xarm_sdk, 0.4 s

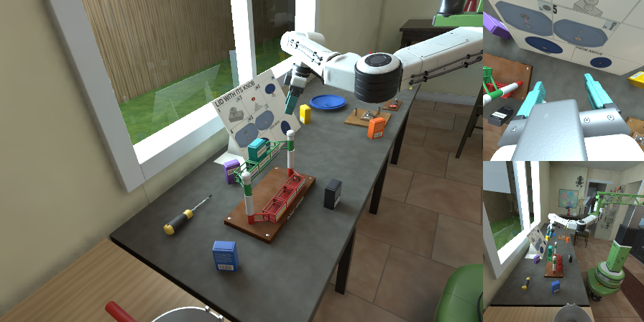R 875 170 200, 26 17 -95, 55 -83 0, 78. Base. Camera 302 997 622, 61 -58 -54, -73 -67 -10
arm.set_servo_cartesian([875.5, 170.0, 200.0, -179.8, -18.1, 33.5])
arm.set_gripper_position(706)
base.move(0.0, 0.0, 0.0)

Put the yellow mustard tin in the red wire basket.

arm.set_servo_cartesian([903.4, 75.7, 175.0, -180.0, -18.5, 41.6])
base.move(0.1, -0.1, 0.0)
